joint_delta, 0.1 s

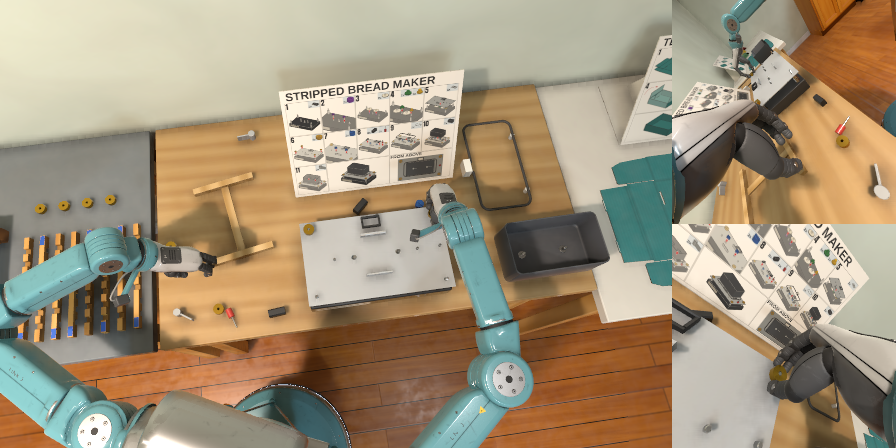R joints 101 37 -85 68 75 -58 20, 707 -244 105, 0 0 -100, 97 23 0, 22, tips 15 26 124, 24 62 125, 6 63 126. L joints 99 78 -76 127 106 -63 -17, 420 243 142, 0 0 -100, -44 90 0, 34, tips 16 -22 125, 24 -71 126, 6 -71 125. Torso joints 211. Base. Camera 268 -124 1195, 31 8 -95, 26 -97 0

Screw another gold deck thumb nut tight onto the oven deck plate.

R522496462528444481648496t501505499i499496499m500496499 L501500501501501499501499t500500500i500500500m500499500 B500500500
